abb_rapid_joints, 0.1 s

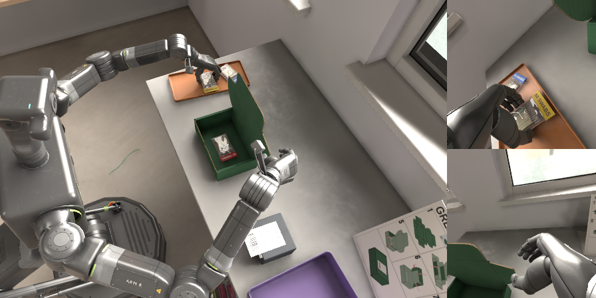R joints 87 43 -41 84 73 -70 57, 676 -198 1000, 13 70 -71, 98 -18 0, 38, tips 15 21 124, 21 73 125, 4 74 125, -13 74 121, -27 76 109. L joints 75 45 -48 75 57 -68 12, 681 330 779, 0 0 -100, -99 14 0, 51, tips 16 -13 124, 21 -80 126, 4 -80 125, -13 -78 122, -27 -77 109. Torso joints 147. Base. Camera 350 -543 1817, 21 45 -87, 91 -41 1
T_ROB_R: MoveAbsJ [87.0,42.6,-41.3,84.1,73.1,-69.6,57.1], vmax, fine, tool0;
T_ROB_R: g_MoveTo 37.5;
T_ROB_R: Set_thumb [14.8,20.9,124.3];
T_ROB_R: Set_index [21.0,73.2,125.2];
T_ROB_R: Set_middle [4.4,73.6,124.9];
T_ROB_R: Set_ring [-12.8,73.7,121.3];
T_ROB_R: Set_little [-27.5,75.9,109.1];
T_ROB_L: MoveAbsJ [74.8,44.8,-48.3,75.3,57.2,-67.8,12.5], vmax, fine, tool0;
T_ROB_L: g_MoveTo 51.4;
T_ROB_L: Set_thumb [15.5,-13.5,124.2];
T_ROB_L: Set_index [21.1,-79.9,125.6];
T_ROB_L: Set_middle [4.1,-79.8,125.2];
T_ROB_L: Set_ring [-12.6,-78.0,121.9];
T_ROB_L: Set_little [-27.3,-77.0,109.1];
Set_torso [146.5];
Set_base [0.0,0.0,0.0];

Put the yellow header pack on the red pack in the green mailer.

T_ROB_R: g_MoveTo 37.7;
T_ROB_R: Set_thumb [14.9,20.7,124.3];
T_ROB_R: Set_index [20.9,73.5,125.2];
T_ROB_R: Set_middle [4.3,74.2,124.9];
T_ROB_R: Set_ring [-12.8,73.6,121.3];
T_ROB_R: Set_little [-27.5,75.8,109.1];
T_ROB_L: MoveAbsJ [76.6,45.0,-47.9,75.7,57.8,-70.1,12.4], vmax, fine, tool0;
T_ROB_L: g_MoveTo 36.6;
T_ROB_L: Set_thumb [14.5,-20.3,124.2];
T_ROB_L: Set_index [21.1,-76.4,125.5];
T_ROB_L: Set_middle [4.2,-78.3,125.1];
T_ROB_L: Set_ring [-12.6,-76.1,120.9];
T_ROB_L: Set_little [-27.3,-77.7,109.3];
